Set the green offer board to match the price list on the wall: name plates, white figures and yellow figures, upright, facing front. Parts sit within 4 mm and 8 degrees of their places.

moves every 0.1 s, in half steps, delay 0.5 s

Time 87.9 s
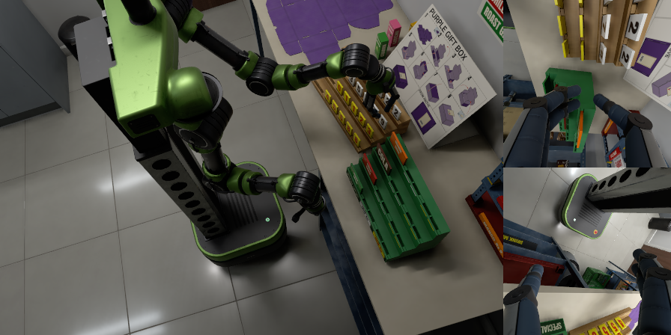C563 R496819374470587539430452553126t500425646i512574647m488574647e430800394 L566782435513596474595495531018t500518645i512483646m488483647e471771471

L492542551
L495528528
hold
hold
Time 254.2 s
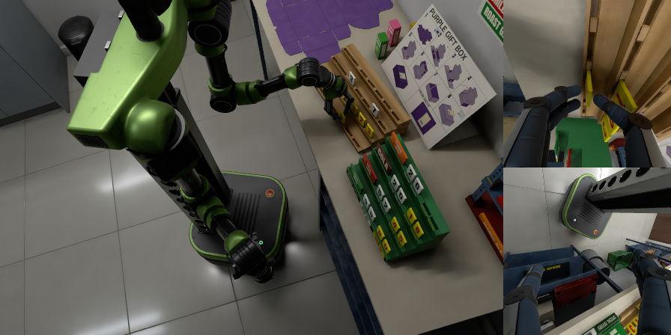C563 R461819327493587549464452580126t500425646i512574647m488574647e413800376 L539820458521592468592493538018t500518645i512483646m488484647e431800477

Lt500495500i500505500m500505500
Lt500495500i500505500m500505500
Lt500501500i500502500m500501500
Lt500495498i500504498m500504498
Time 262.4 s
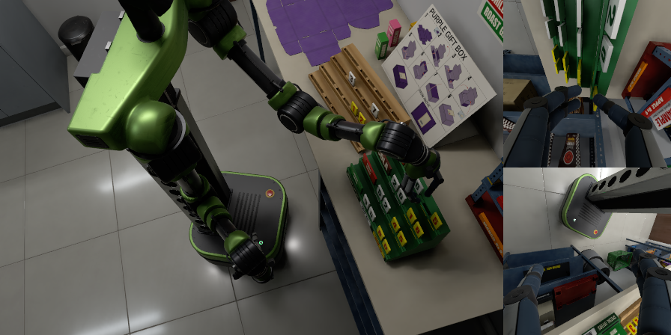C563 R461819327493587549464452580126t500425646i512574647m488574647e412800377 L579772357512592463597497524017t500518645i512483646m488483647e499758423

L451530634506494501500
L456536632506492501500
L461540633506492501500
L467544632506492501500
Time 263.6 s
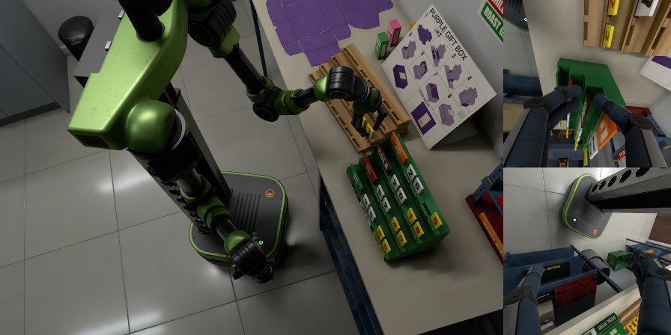C563 R461819327493587549464452580126t500425646i512574647m488574647e412800376 L556786421516595473594494534018t500518645i512483646m488483647e475792458

L481550608
L485544582
L489538556
L493524531
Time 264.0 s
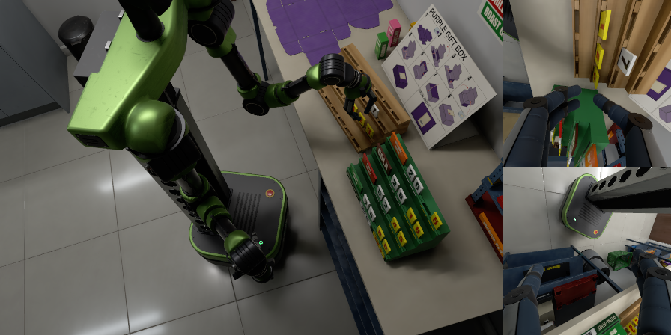C563 R461819327493587549464452580126t500425646i512574647m488574647e413800376 L553795443517596476593493537018t500518645i512483646m488483647e464797469

hold
L499502504
hold
hold
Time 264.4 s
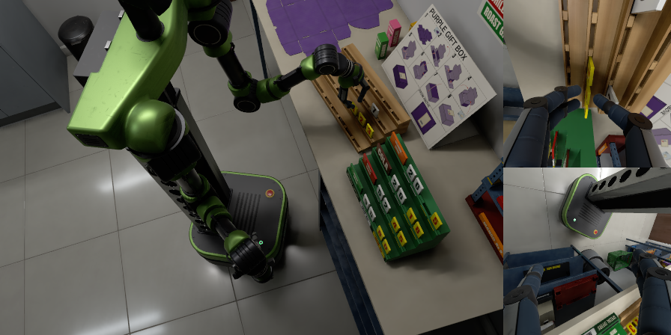C563 R461819328493587549464452580126t500425646i512574647m488574647e413800376 L551804460517596477592492538018t500518645i512483646m488483647e454799474

hold
hold
L498500499
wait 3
L500514500
L502532500
L502542500
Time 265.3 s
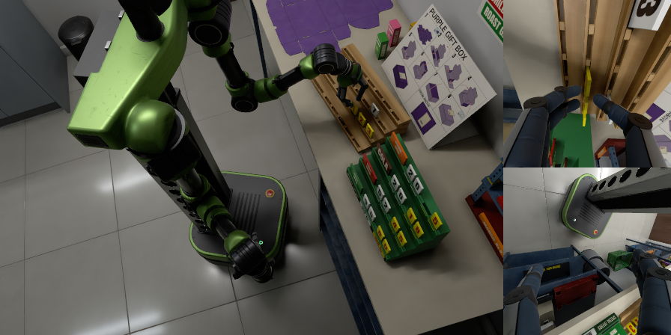C563 R461819327493587549464452580126t500425646i512574647m488574647e413800376 L550806463517596478592492538018t500518645i512483646m488483647e451800475

L500540502
L499526502
hold
L498504500
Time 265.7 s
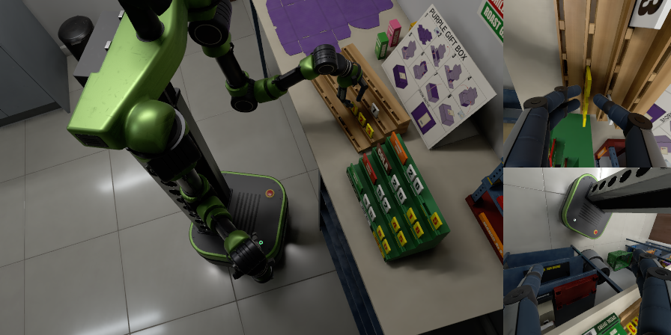C563 R461819327493587549464452580126t500425646i512574647m488574647e413800376 L550807463517596478592492538018t500518645i512483646m488483647e451800475

Lt500497500i500504500m500505500
Lt500496500
Lt500496500i500504500m500506500
Lt500496500i500505500m500506500
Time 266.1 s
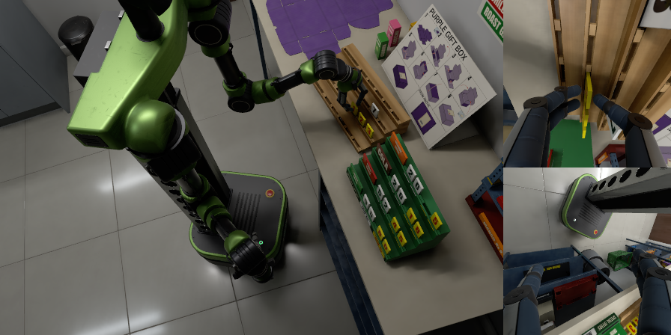C563 R461819327493587549464452580126t500425646i512574647m488574647e413800376 L551814463517596478592492538018t500518645i512483646m488483647e448800476

Lt500496500i500505500m500506500
Lt500496500i500505500m500506500
Lt500498500i500505500m500505499
Lt500497499i500502499m500503498
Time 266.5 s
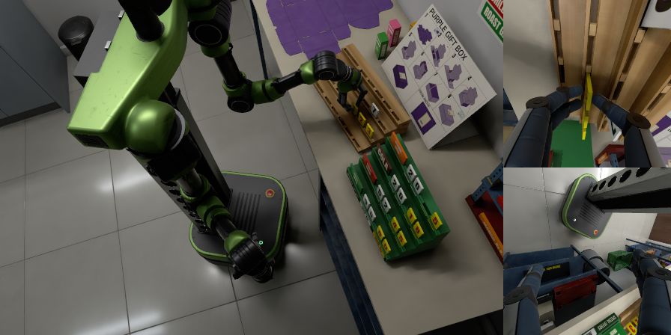C563 R461819327493587549464452580126t500425646i512574647m488574647e413800376 L551814463517596478592492538012t500515645i512486646m488487647e448800476

Lt500492496i500505497m500506497
Lt500487493i500508495m500509495
Lt500487493i500510495m500511495
Lt500488494i500510496
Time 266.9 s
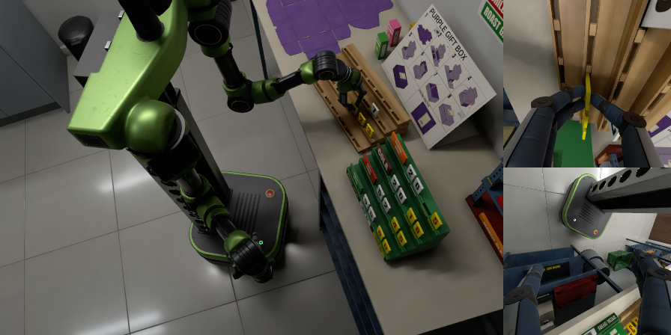C563 R461819327493587549464452580126t500425646i512574647m488574647e413800376 L551814463517596478592492538004t500512646i512490647m488492647e448800476

Lt500488495
hold
L498496500
L498478500
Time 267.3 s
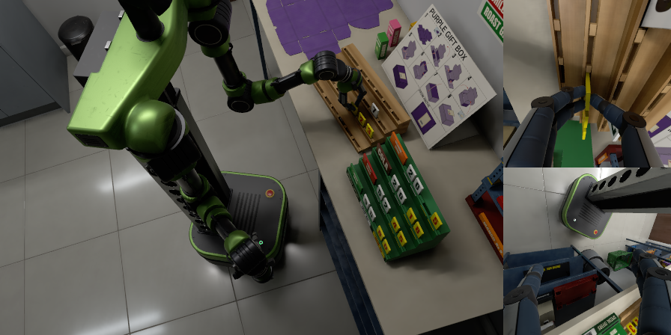C563 R461819327493587549464452580126t500425646i512574647m488574647e413800376 L551814463517596478592492538001t500510644i512491646m488493646e448800476

L498456499
L497424497
L497400488
L497384472498502500500
L500380451496504501500
L502388425
